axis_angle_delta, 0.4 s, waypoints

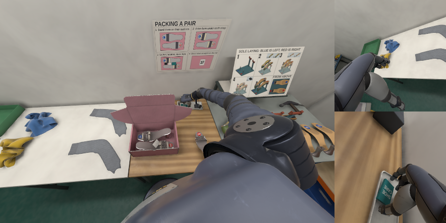R 546 -515 28, 13 -14 -98, 75 66 0, 46, tips 15 5 124, 15 88 125, 6 44 74, -10 41 66, -21 39 59. L 404 440 482, 0 0 -100, -100 0 0, 96, tips 15 12 123, 21 -106 124, 4 -106 125, -13 -107 122, -28 -104 102. Base. Head -34 53. Camera 111 -42 764, 50 -34 -80, -56 -83 0

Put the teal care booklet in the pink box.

right position: 0.1 0.0 -0.9; rotation: -0.94 -0.32 -0.13 0.1; gripper: 4.6; thumb: 0.0 0.0 0.0; index: 0.0 -0.1 0.0; middle: -0.1 0.0 0.0; ring: 0.0 0.0 0.0; little: 0.0 0.0 0.0
left position: 0.0 0.0 0.0
base: 0.0 0.0 0.0
head: 0.2 0.0
